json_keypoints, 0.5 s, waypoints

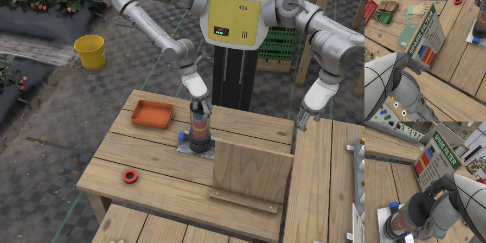R 550 -27 226, 1 -1 -100, 70 71 0, 75, tips 11 5 134, 27 96 135, 7 96 135, -11 46 60. L 591 364 351, -33 22 -92, -80 44 40, 104, tips 9 10 133, 26 -112 135, 6 -113 135, -11 -43 72. Base. Camera 1483 216 1186, -65 -22 -73, -30 95 -2
{"right": {"points": [549.5, -25.7, 345.8, 517.1, -60.6, 225.9, 583.6, 6.6, 225.7], "thumb": [11.2, 5.2, 133.6], "index": [26.7, 96.1, 135.3], "middle": [7.0, 96.0, 135.3], "ring": [-11.3, 46.3, 60.2]}, "left": {"points": [630.7, 338.1, 460.8, 541.1, 391.4, 375.1, 640.6, 336.4, 326.2], "thumb": [8.7, 10.1, 133.0], "index": [25.9, -112.4, 134.9], "middle": [6.5, -112.6, 135.3], "ring": [-11.2, -43.4, 72.0]}, "base": [0.0, 0.0, 0.000]}

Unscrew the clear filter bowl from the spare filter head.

{"right": {"points": [550.4, -26.2, 345.8, 510.1, -54.6, 226.0, 590.4, 0.8, 225.6], "thumb": [11.1, 3.7, 133.6], "index": [26.9, 98.0, 135.3], "middle": [7.0, 97.9, 135.4], "ring": [-11.2, 45.7, 60.4]}, "left": {"points": [631.2, 337.7, 460.5, 541.5, 391.0, 374.9, 640.9, 336.2, 325.9], "thumb": [8.8, 9.9, 133.1], "ring": [-11.1, -43.4, 71.9]}, "base": [0.1, 0.0, 0.000]}
